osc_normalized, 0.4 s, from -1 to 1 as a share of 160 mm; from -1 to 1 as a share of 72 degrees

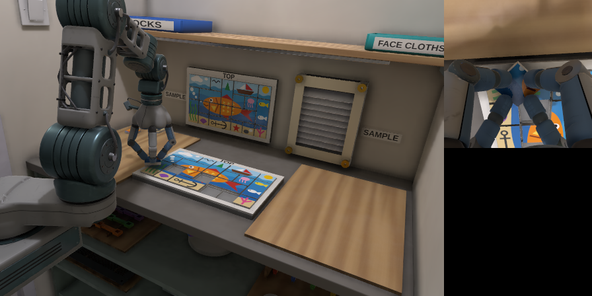R 457 -62 59, 0 0 -100, 64 -77 0, 28, tips 0 -24 155, 23 0 155, 0 23 155, -24 0 156. Base. Camera -266 -631 455, 84 40 -37, 45 -89 6

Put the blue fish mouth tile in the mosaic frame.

[0.108, -0.341, -0.038, -0.001, -0.002, -0.435, 0.84, 0.000, 0.000, 0.000, 0.000, 0.000, 0.000, 0.000, 0.000, 0.000, 0.000, 0.000, 0.000, 0.000, 0.000, 0.000]
